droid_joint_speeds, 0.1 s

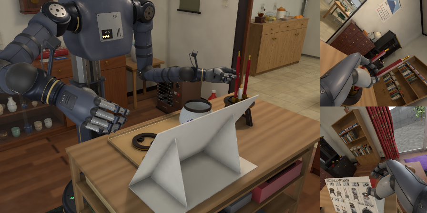R joints 44 56 -22 71 -74 55 -160, 653 -381 326, 18 86 -48, 98 -20 1, 34, tips 15 23 125, 21 71 125, 4 71 125, -12 72 122, -28 74 109. L joints -8 8 -1 114 -64 -40 156, 548 339 219, 100 -6 1, -6 -100 -2, 5, tips 16 -35 125, 23 -55 125, 8 -55 126, -10 -43 56, -22 -42 51. Torso joints 757. Base. Camera 1157 -755 618, -64 65 -41, 71 70 1

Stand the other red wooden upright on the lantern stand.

[-0.02, 0.02, 0.02, 0.02, 0.02, 0.00, 0.00, 0.64, 0.000, 0.000, 0.000, 0.000, 0.000, 0.000, 0.000, 0.000, 0.000, 0.000, 0.000, 0.000, 0.000, 0.000, 0.000, -0.04, 0.00, -0.02, -0.09, -0.18, 0.03, 0.21, 1.00, 0.000, 0.000, 0.000, 0.000, 0.000, 0.000, 0.000, 0.000, 0.000, 0.000, 0.000, 0.000, 0.000, 0.000, 0.000, -0.001, 0.000, 0.000, 0.00]
